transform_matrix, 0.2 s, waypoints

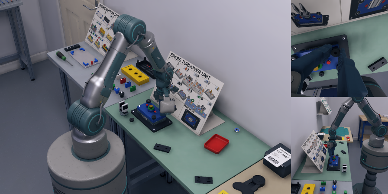R 514 -10 930, -1 0 -100, -65 -76 1, 23. Base. Camera -745 -1081 2218, 59 56 -58, 68 -74 -2
matrix: 0.763 -0.647 -0.007 0.514 -0.647 -0.763 0.000 -0.010 -0.005 0.005 -1.000 0.930; gripper: 0.023
base: 0.000 0.000 0.000

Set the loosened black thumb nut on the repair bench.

matrix: 0.919 -0.395 -0.008 0.518 -0.395 -0.919 -0.002 -0.012 -0.007 0.005 -1.000 0.932; gripper: 0.000
